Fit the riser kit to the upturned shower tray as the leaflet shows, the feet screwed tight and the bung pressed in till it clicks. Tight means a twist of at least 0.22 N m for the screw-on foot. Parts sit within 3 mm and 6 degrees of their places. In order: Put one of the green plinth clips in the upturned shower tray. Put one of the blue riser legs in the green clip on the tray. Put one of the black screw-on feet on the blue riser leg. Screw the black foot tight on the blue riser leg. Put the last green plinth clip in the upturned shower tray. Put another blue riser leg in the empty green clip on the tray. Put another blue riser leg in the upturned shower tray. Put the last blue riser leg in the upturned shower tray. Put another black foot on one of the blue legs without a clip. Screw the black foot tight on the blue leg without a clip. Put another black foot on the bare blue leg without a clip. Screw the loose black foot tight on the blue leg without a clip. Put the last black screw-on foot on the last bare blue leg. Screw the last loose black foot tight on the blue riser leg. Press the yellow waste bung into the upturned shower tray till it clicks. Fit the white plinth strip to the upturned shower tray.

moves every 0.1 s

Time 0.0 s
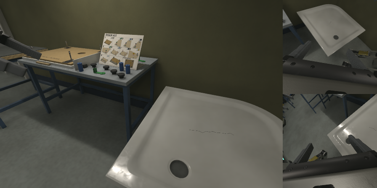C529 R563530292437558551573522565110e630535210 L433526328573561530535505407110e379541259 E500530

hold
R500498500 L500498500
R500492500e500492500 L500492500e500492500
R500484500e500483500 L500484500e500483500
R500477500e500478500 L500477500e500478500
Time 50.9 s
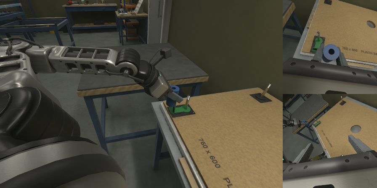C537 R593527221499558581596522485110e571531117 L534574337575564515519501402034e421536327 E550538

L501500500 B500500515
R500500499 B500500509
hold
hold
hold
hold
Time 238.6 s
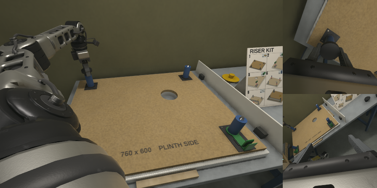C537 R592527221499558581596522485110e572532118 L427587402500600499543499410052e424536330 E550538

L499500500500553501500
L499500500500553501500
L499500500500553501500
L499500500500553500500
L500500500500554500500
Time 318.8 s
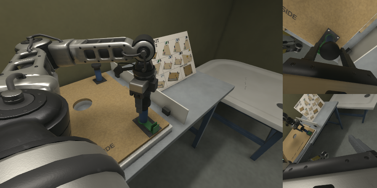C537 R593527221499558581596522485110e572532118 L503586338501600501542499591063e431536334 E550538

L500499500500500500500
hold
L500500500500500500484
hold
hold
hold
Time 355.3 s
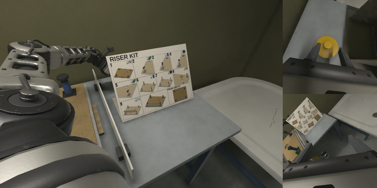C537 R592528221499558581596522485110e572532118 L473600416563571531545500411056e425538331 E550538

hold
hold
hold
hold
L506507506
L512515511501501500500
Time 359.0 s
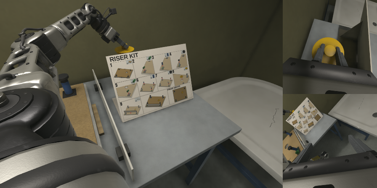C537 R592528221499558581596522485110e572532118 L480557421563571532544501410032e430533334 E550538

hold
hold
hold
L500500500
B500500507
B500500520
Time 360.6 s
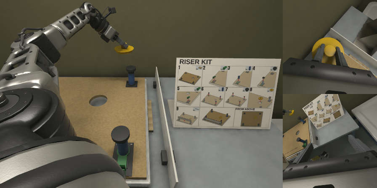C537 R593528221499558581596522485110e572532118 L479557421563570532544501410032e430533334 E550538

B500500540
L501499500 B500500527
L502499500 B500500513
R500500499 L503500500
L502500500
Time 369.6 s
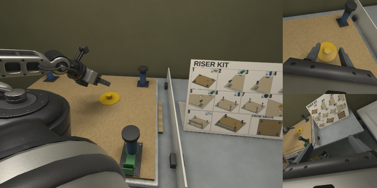C537 R592528221499558581596522485110e572532118 L457580373540571558582501443056e396522284 E550538

L506453500
L513459499
L520466499
L529476499
L536483498
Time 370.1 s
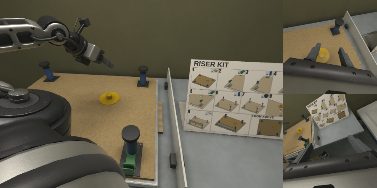C537 R592527221499558581596522485110e572532118 L464560373540570558582501443056e397518286 E550538

L544490497e510499532
L549496496e513505539
L551500494
L552500491
L551500488
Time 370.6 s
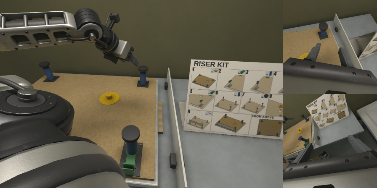C537 R592528221499558581596522485110e572532118 L493557370540571558582501443056e405520308 E550538

L550500485
L550500481
L549500479500499500500
L548500478
L546500477
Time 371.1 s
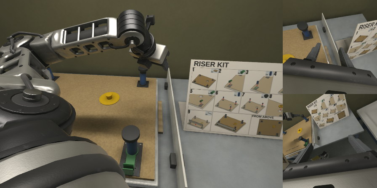C537 R592528221499558581596522485110e572532118 L520557360540571559583501444056e428537333 E550538

L537500481
L526500487
L513500494
hold
hold
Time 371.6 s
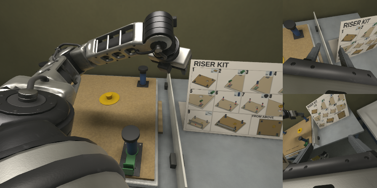C537 R592528221499558581596522485110e572532118 L532557354539570559583501444056e445544340 E550538

hold
B500500494
B500500484
B500500472
R500500499 L501500499 B500500462
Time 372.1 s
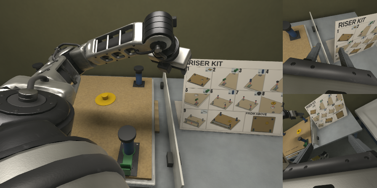C537 R592528221499558581596522485110e572532118 L532557354540570559583501444056e445544340 E550538

Le500497500 B500500452
L501500499 B500500443
B500500436
B500500430
L501500500 B500500426
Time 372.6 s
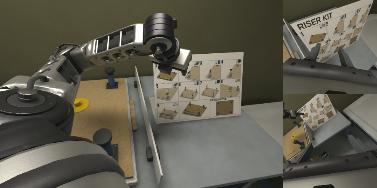C537 R592528221499558581596522485110e571532117 L532557354540570559583501444056e445544340 E550538

R500500499 B500500423
B500500422
B500500423
B500500425
B500500429
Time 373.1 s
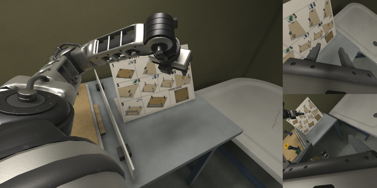C537 R592528221499558581596522485110e571532117 L532557354540571559583501444056e446544340 E550538

B500500435
B500500443
L499500500 B500500452
R500500501 B500500461
B500500471
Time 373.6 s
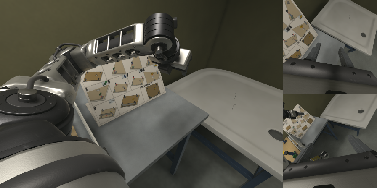C537 R592528221499558581596522485110e571532117 L532557354540570559583501444056e446544340 E550538

L499500500 B500500483
R500500501 B500500494
L499500501
hold
hold
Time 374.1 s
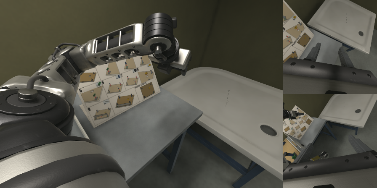C537 R592528221499558581596522485110e571532117 L532557354540570559583501444056e445544340 E550538

hold
B503500500
B512500500
B524500499
B535500499
B545500499
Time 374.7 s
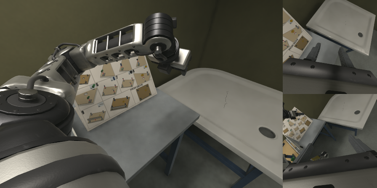C537 R592528221499558581596522485110e571532118 L532557354540570559583501444056e445544340 E550538

B553500499
B559500498
B563500498
B565500498
B564500499
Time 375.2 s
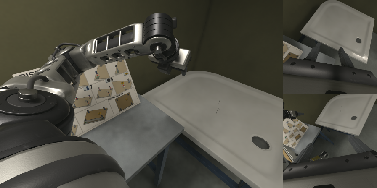C537 R592528221499558581596522485110e571532117 L532557354540570559583501444056e445544340 E550538

B561500499
B557500499
B550500499
B542500499
B532500499
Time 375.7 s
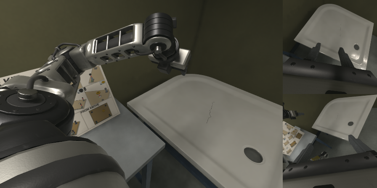C537 R592528221499558581596522485110e571532117 L532557354539571559583501444056e445544340 E550538

B521500499
B509500500
B502500503
B499500509
B500500517
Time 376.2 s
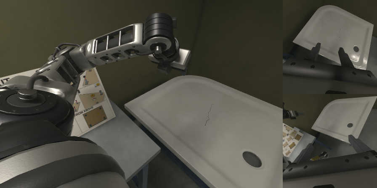C537 R592528221499558581596522485110e571532118 L532557354540570559583501444056e445544340 E550538

B500500525
R500500501 B500500532
L499500500 B500500539
B501500546
B501500553
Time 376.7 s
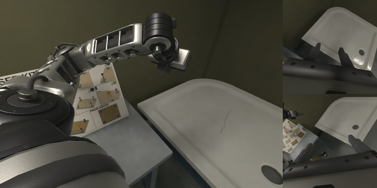C537 R592528221499558581596522485110e573532119 L532557354540570559583501444056e442544339 E550538

B500500559
L499500500 B500500564
B500500568
R500500501 B500500572
B500500576
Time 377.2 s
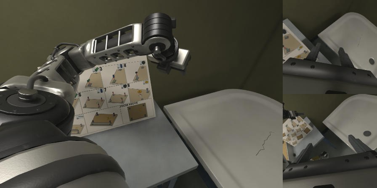C537 R592528221499558581596522485110e571532118 L531557354540570559583501444056e444544340 E550538

L499500501 B500500579
B500500580
B500500582
B500500583
B500500583
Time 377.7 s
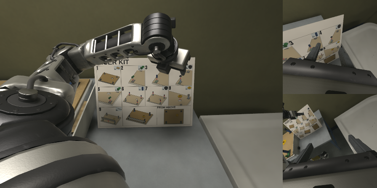C537 R592528221499558581596522485110e572532118 L531557354540570559583501444056e444544340 E550538

B500500581
B500500580
B500500578
B500500574
B500500570
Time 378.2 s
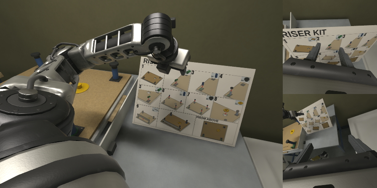C537 R592528221499558581596522485110e572532118 L531557354540570559582501443056e444544340 E550538

B500500566
B500500562
B500500556
L501500499 B500500550
R500500499 B500500543
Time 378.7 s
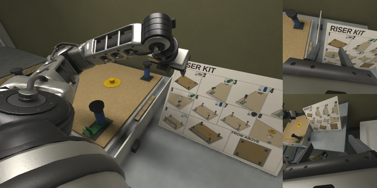C537 R592528221499558581596522485110e572532118 L531557354540570559583501444056e444544340 E550538

B500500537
B500500529
B500500522
L501500500 B500500514
R500500499 B500500506
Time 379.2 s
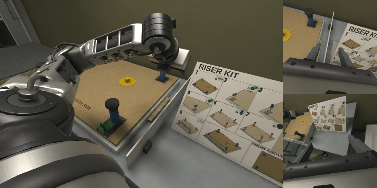C537 R592528221499558581596522485110e571532118 L532557354540570559583501444056e445544340 E550538

L501500500
hold
hold
hold
Re505507502 L500509500500500500484e499508500
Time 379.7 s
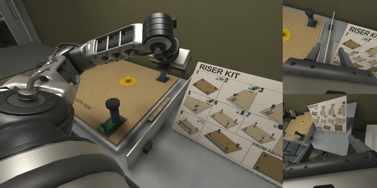C537 R592528221499558581596522485110e571532117 L532557354540570559583501444056e445544340 E550538

L500520500
L500533500
L500541500
L500547500
L500546500499501499500
